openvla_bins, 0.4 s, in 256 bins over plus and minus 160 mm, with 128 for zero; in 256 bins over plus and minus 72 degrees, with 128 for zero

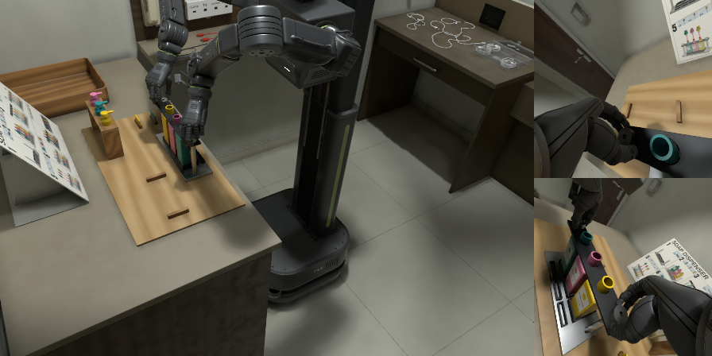R -327 -246 1381, -5 75 66, -46 57 -68, 25, tips 13 20 104, 20 58 106, 5 58 105, -9 34 56, -18 33 50. L -214 -112 1240, -5 75 67, 23 -64 73, 26, tips 13 -20 105, 20 -58 105, 6 -58 105, -8 -34 55, -18 -33 50. Base. Camera 1698, 4 -75 -66

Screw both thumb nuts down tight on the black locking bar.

128 128 129 126 158 154 9 130 152 118 127 115 123 128 116 123 128 128 126 128 128 127 128 128 129 126 158 154 8 131 99 115 126 142 123 127 142 122 128 128 126 129 128 126 128 128 128
